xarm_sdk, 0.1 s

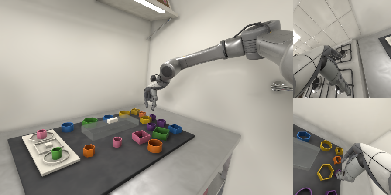R 490 -742 91, 0 0 -100, 77 -64 -1, 21, tips 14 25 134, 17 76 136, 7 47 80, -11 44 71. L 673 0 255, 0 0 -100, -100 0 0, 104, tips 9 10 133, 25 -112 135, 7 -113 135, -11 -113 131. Base. Camera 291 8 320, 27 -93 -23, -95 -30 9
right.set_servo_cartesian([490.0, -742.2, 90.9, -179.7, 0.0, 50.1])
right.set_gripper_position(168)
right.move_thumb(14.4, 25.1, 134.1)
right.move_index(16.6, 76.4, 135.7)
right.move_middle(6.7, 47.1, 79.9)
right.move_ring(-10.7, 43.7, 71.4)
left.set_servo_cartesian([673.4, -0.1, 254.8, 179.9, 0.1, -90.0])
left.set_gripper_position(850)
left.move_thumb(8.8, 9.9, 133.1)
left.move_index(24.9, -112.5, 134.8)
left.move_middle(6.5, -112.5, 135.3)
left.move_ring(-11.4, -113.2, 131.3)
base.move(0.0, 0.0, 0.0)

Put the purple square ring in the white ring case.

right.set_servo_cartesian([476.4, -761.3, 72.3, -179.8, 0.0, 49.7])
right.set_gripper_position(167)
right.move_thumb(14.2, 25.2, 134.1)
right.move_index(16.4, 76.0, 135.6)
right.move_middle(6.5, 46.7, 80.0)
right.move_ring(-10.7, 43.7, 71.5)
left.set_servo_cartesian([673.7, -0.2, 254.6, 179.9, 0.1, -90.0])
base.move(-0.1, 0.0, 0.0)
